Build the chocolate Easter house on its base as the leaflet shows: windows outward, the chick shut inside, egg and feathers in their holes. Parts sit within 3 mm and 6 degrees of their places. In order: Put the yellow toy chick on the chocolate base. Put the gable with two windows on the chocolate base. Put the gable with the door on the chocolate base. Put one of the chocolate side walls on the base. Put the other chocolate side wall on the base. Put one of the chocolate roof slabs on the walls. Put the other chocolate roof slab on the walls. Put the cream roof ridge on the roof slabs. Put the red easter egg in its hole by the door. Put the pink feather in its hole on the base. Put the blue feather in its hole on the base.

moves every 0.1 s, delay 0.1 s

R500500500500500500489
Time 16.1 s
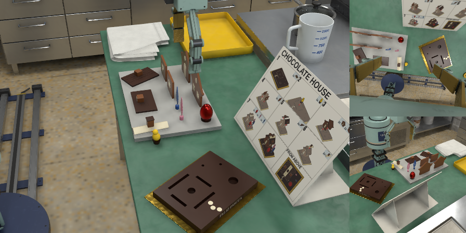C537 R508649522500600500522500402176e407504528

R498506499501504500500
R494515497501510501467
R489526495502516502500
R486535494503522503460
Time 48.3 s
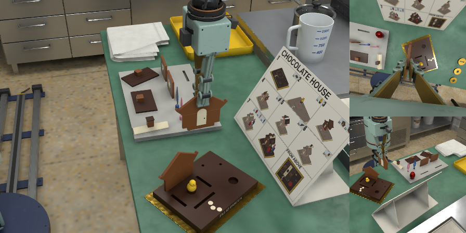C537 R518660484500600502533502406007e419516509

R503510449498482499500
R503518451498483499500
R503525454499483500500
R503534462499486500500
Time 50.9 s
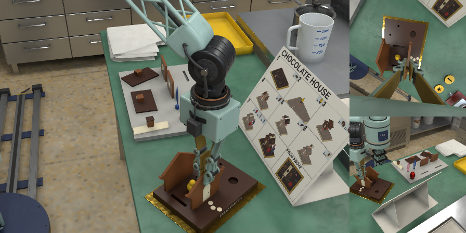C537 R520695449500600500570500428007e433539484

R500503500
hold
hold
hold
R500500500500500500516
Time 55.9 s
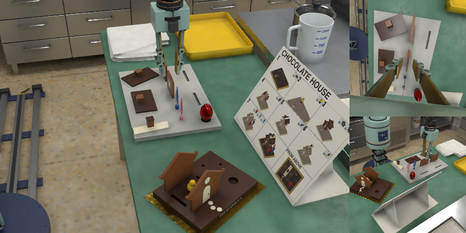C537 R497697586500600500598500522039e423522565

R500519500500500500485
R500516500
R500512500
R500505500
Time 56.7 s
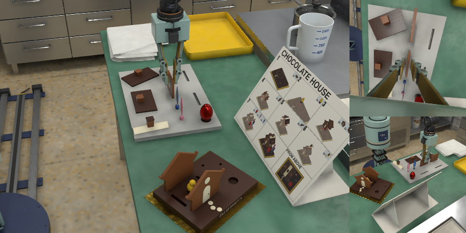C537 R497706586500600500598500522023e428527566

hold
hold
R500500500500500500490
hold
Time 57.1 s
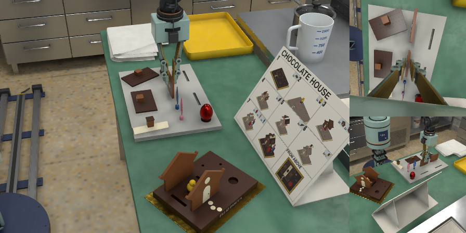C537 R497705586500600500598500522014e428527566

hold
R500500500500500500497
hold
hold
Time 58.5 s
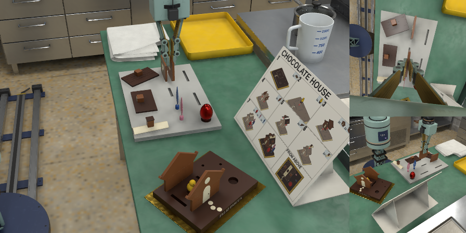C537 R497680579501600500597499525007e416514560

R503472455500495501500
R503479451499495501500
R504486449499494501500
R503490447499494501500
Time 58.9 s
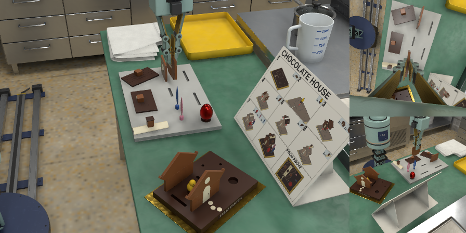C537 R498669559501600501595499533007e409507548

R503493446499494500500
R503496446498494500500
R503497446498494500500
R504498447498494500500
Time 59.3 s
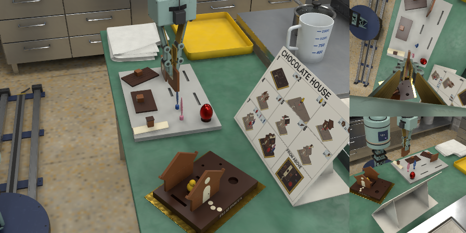C537 R499666535500600501591499542007e408505535

R503498446498494500500
R503498446498494500500
R502498446499494500500
R503498447499494500500
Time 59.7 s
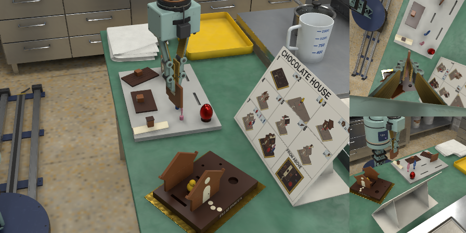C537 R500665512500600501587499550007e409506523

R504499447498494500500
R503499447498494500500
R503500446498494499500
R503501446498494499500
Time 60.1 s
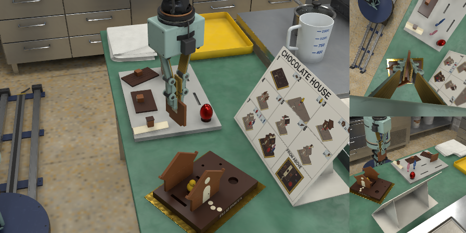C537 R501664488500600502581499558007e409508511

R503503447498494500500
R502507447498494500500
R503514448498495500500
R503519451498495499500
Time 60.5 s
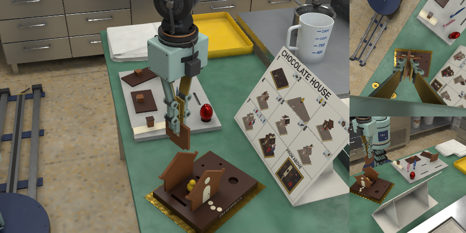C537 R501667465500600502576499565007e411512498

R503527462498496499500
R502531473498497499500
R501527487
R500519496
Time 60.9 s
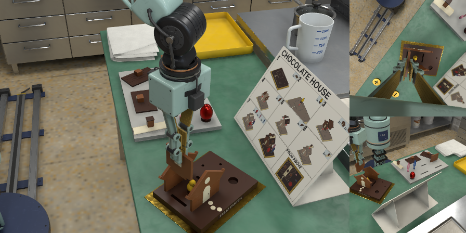C537 R502678449500600502572499570007e417521487

R500510501
R500505501
hold
hold
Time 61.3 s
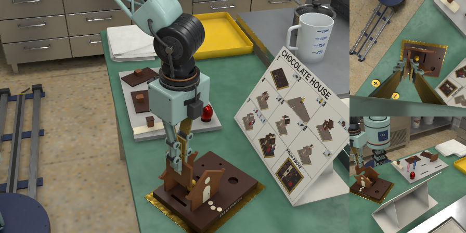C537 R502682449500600500572500570007e419523486

hold
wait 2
R501502500
R501505500500499501500
R501507500
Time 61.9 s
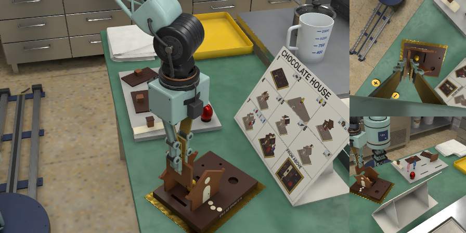C537 R502682449500600500572500569007e419523486

R500509501
R500514500
R500520500
R500524500
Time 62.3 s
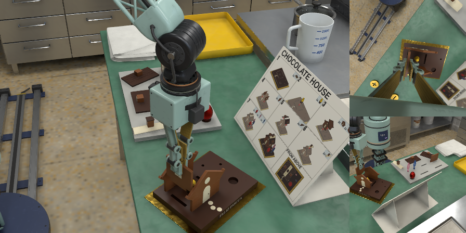C537 R503687449499600500571501570007e421525485

R500524500
R500522500
R500516500
R499507501
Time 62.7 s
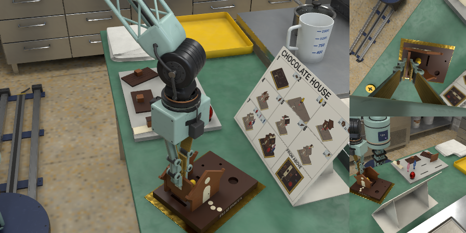C537 R503697449499600500571501570007e426531483

hold
R500500500
hold
hold
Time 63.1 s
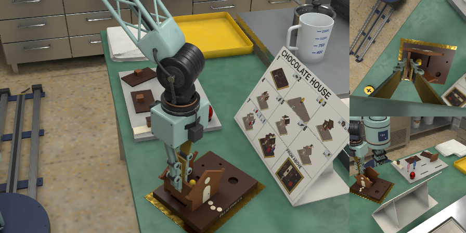C537 R503699449499600500571501570007e426532483

R500502500
R500504500
R500505500
R500505500
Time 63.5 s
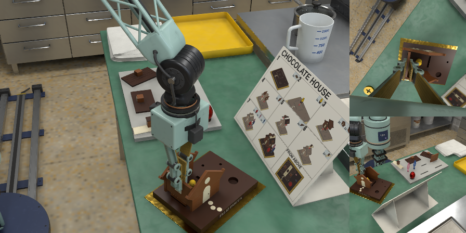C537 R502701449499600500571501570007e427532483

R500505500
R500505500
R500503500
R501503500
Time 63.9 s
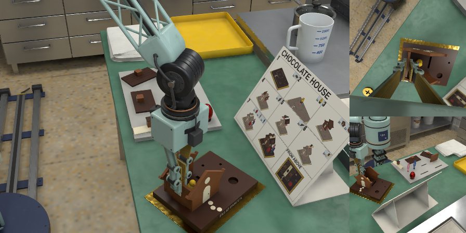C537 R502703449499600500571501570007e428533483

R501502500
R500500500
hold
hold
hold
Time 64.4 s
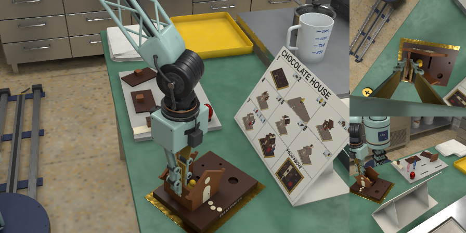C537 R502703449499600500571501570007e428534483

hold
hold
R500500500500500500516
hold
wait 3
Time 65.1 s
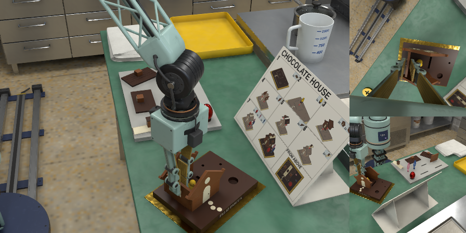C537 R502703449500600500571501570023e428534483

hold
R501490500
R501478500
R499468502
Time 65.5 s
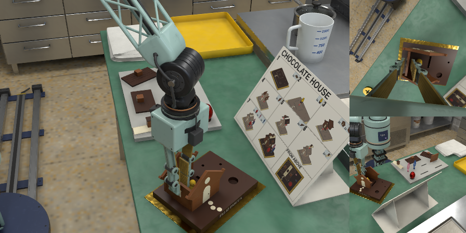C537 R503699449500600500571500570023e426531483

R499466505500501500500
R499462515
R498460526500502501503
R497467537500504501503
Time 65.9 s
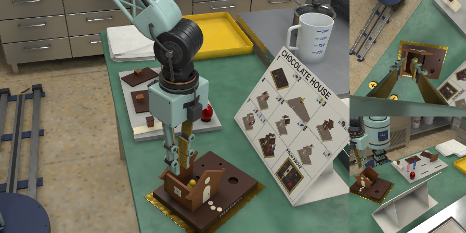C537 R502684454501600499572500569023e420524487

R496477545501505501500
R496487550501505501500
R496493552501505501500
R496498553501505501500
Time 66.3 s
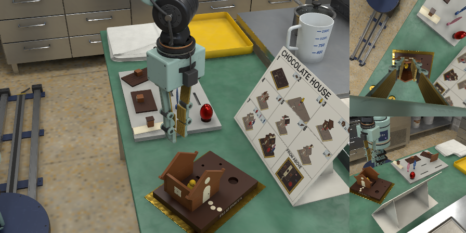C537 R501675474501600499577500564026e415515500

R495502553501505501500
R495504553501505501500
R495505553502505501504
R496506552502505500500
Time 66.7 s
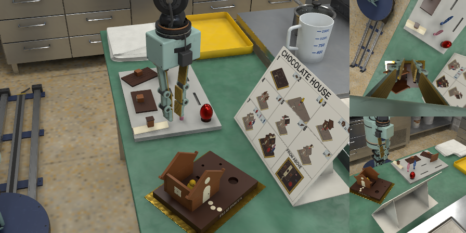C537 R499676497500600498582501557026e414511513

R496507552502505500505
R496506552502504500500
R495506552502504501500
R495506553502505501500
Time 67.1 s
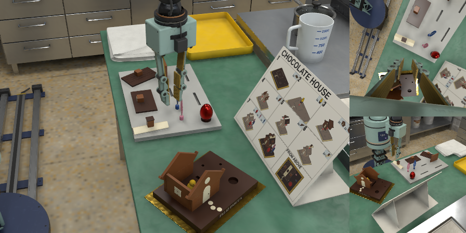C537 R497678520500600499586501551031e414510525

R496507553501505500500
R496507552501505500500
R495506552502505500503
R496506552502505500500
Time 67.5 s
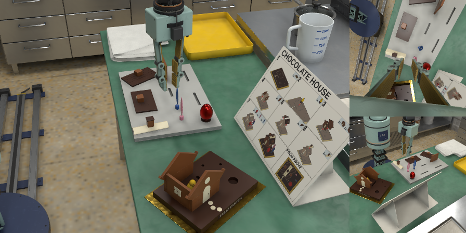C537 R496681543500600498590501544031e415511538

R496506553502505500504
R496506553502505500500
R495506552502505500500
R495505552502505500500
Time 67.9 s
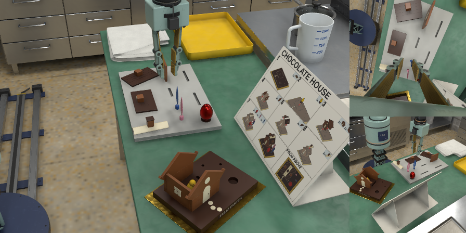C537 R494684566500600498593501537035e415512551

R496506552502505500503
R496507552502505500500
R496508552502504500500
R496508552502504500500
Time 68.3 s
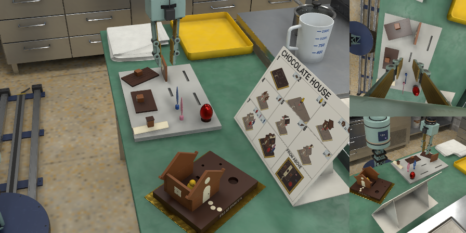C537 R492687592500600499596501529038e416516568

R496508551502505500500
R497510547502505500500
R497512540501504500503
R498512525502502499503
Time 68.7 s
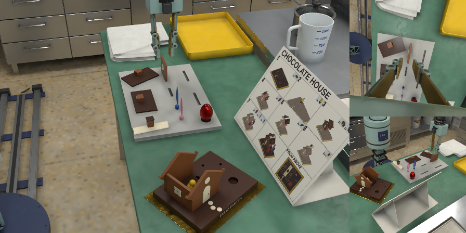C537 R491690610499600499597501523038e416520577

R499512511502500499503
R500508502502500500500
R500504501
hold
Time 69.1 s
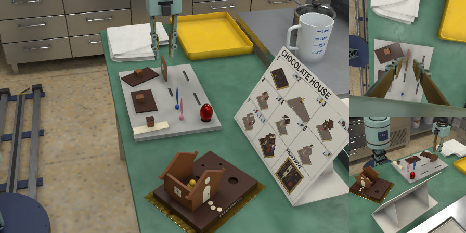C537 R491695615500600499598501522041e418523582

hold
hold
hold
hold
R499507499500500500495
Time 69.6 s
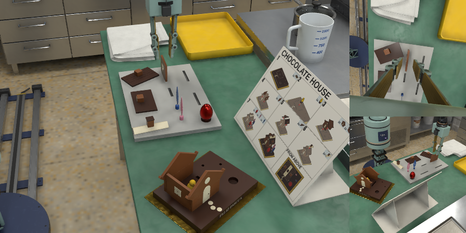C537 R491695615500600500598500522041e418523582

R498515499500500499487
R499520500
R499519500500500500483
R500516500
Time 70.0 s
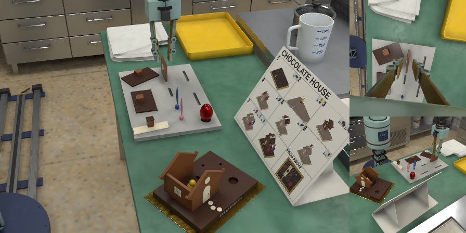C537 R490700615500600500598500522030e420526583

R500512500
R500506500
hold
hold
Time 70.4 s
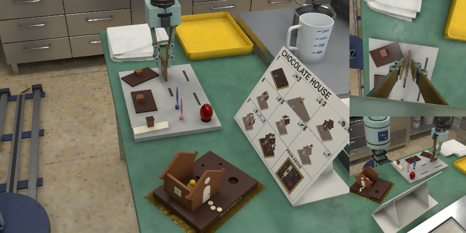C537 R490706615500600500598500522024e423529584

R500500500500500499494
hold
R500500500500500500500
hold
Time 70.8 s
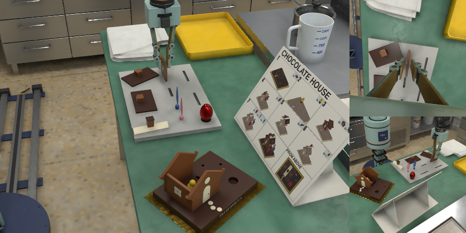C537 R490706615501600500598499522023e423529584

hold
hold
R500500500500500500489
hold
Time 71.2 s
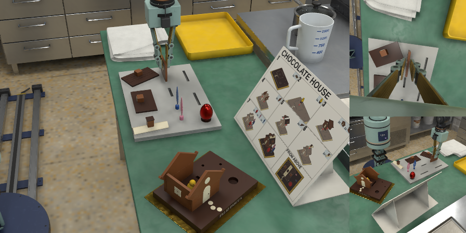C537 R490706615500600500598500522015e423529584

hold
hold
hold
R500500500500500500497
hold
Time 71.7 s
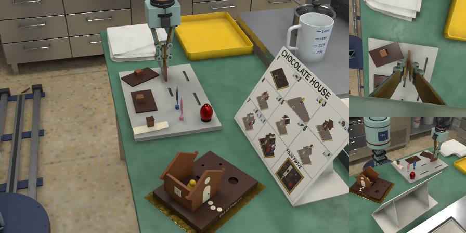C537 R490706615500600500598500522007e423529584

hold
R500490500
R500479500
R500467497500501500500
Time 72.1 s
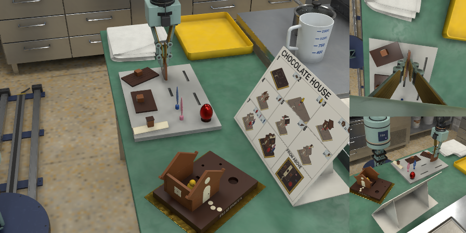C537 R490703615501600500598500522007e422528584

R502460494500503500500
R503454485500507501500
R505453476500512501500
R508460465500518501500
